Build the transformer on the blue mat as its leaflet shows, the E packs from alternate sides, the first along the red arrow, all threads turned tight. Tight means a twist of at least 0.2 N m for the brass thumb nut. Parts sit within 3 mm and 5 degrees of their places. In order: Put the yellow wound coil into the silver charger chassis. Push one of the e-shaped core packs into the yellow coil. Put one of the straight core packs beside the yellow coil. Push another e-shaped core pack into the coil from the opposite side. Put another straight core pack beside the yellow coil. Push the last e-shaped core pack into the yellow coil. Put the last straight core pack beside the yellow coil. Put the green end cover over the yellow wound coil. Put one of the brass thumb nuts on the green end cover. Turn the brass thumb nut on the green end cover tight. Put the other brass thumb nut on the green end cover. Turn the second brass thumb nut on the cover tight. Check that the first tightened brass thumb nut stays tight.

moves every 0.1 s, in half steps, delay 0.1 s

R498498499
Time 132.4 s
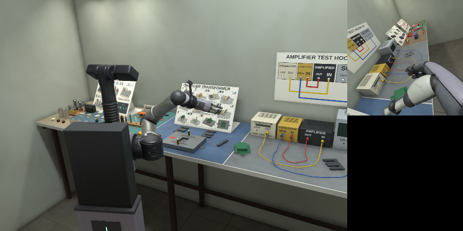C520 R540612589548537580578523442081t513490603i518589604m503590605r489590602e457637609

R498494499
R498484499e500486500
R498468499e500470500
R498452499e500454500
R498440499e502444501
R498434499e502438501
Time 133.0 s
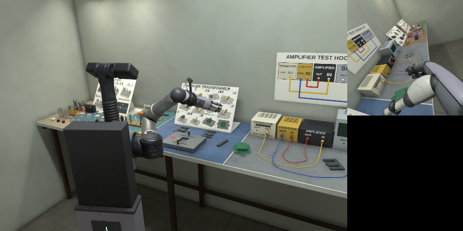C520 R540608589548537580578524442081t513490603i518589604m503590605r489590602e458633609

R498432499e502436501
R496436499e497440501
R496442499e498442499
R498446499e498446499
R498450499e500452500
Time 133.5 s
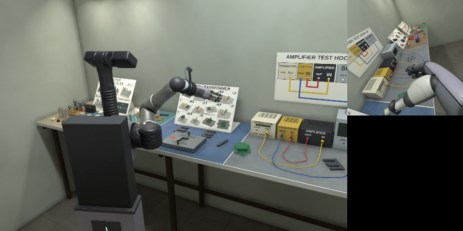C520 R540595589548537580578524442081t513490603i518589604m503590605r489590602e458620609

R498454499e500456500
R498456499e499460502
R498454499e500454500
R498450499e500450500
R498452499e497452501
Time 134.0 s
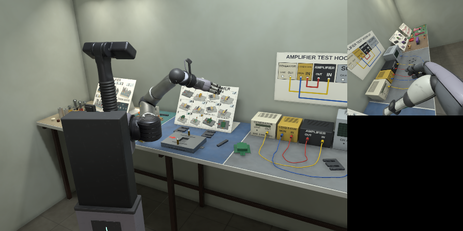C520 R540586589548537580578524442081t513490603i518589604m503590605r489590602e458611609

R497464501e498462499
hold
hold
R498496499
hold
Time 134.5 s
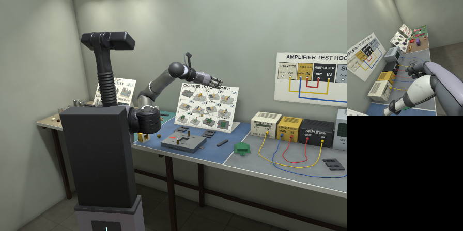C520 R540580589548537580578524442081t513490603i518589604m503590605r489590602e457604609

hold
R496496499
Rr500497501
Ri501500500m501500500r500480499
Ri502500500r501451484
Rm502500500r502449462
Rr502466457
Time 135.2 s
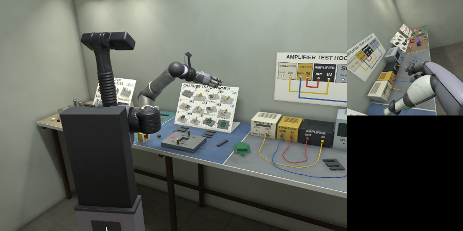C520 R540580589548537580578524442081t513490603i519589604m504590605r489567601e457604609

hold
hold
Rr500500495
Rr500500497
R500500500504500501500
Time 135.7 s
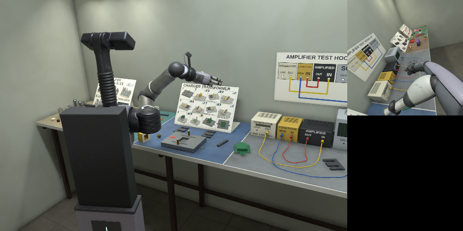C520 R540580589548537580578524442081t513489603i520589604m505590605r491533557e457604609

R503504499509502505500
R507510498517504511500
R510518497525506518500
R514524497535506526500
R518532498544508531500
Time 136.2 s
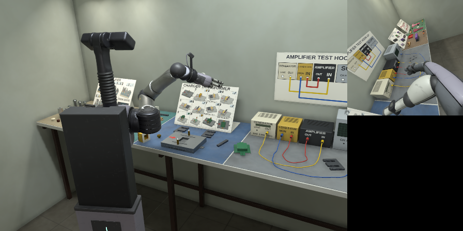C520 R542582589547532582575534444081t513489603i520589604m505590605r491533556e458603609

R520540499554512539500
R520548503561514548500
R519556507568518557500e505454493
R515564510574520566500e505448491
R509570516579522574500e505442487
